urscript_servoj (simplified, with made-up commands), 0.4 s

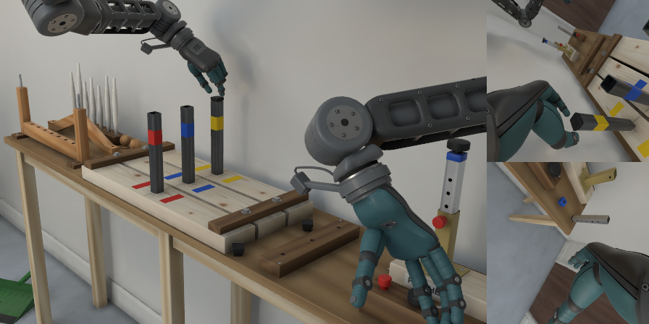R joints 0 44 -121 121 13 -104 154, -235 -246 197, -76 -11 -64, 45 -79 -41, 96, tips 15 -12 123, 21 106 124, 4 106 125, -13 107 122. L joints 29 42 -37 79 94 -72 -122, 539 233 265, 42 -25 -87, 51 86 0, 19, tips 15 -23 124, 15 -71 125, 6 -43 74, -10 -40 66. Torso joints 610. Base. Camera -816 -216 565, 91 25 -33, 27 -96 1
right: servoj([-0.0041, 0.7669, -2.1096, 2.1082, 0.2339, -1.8136, 2.6891])
right: rq_move(0)
right: set_thumb([0.015, -0.012, 0.123])
right: set_index([0.021, 0.106, 0.124])
right: set_middle([0.004, 0.106, 0.125])
right: set_ring([-0.013, 0.107, 0.122])
left: servoj([0.5065, 0.7279, -0.6418, 1.3761, 1.6482, -1.2614, -2.1300])
left: rq_move(204)
left: set_thumb([0.015, -0.023, 0.124])
left: set_index([0.015, -0.071, 0.125])
left: set_middle([0.006, -0.043, 0.074])
left: set_ring([-0.010, -0.040, 0.066])
set_torso([0.610])
set_base([0.000, 0.000, 0.0000])

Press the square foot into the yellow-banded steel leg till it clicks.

left: servoj([0.5265, 0.7165, -0.6343, 1.3072, 1.6584, -1.2855, -2.1804])
left: rq_move(203)
left: set_thumb([0.016, -0.024, 0.124])
left: set_middle([0.006, -0.044, 0.074])
left: set_ring([-0.010, -0.040, 0.065])
set_base([0.000, 0.000, -0.0003])
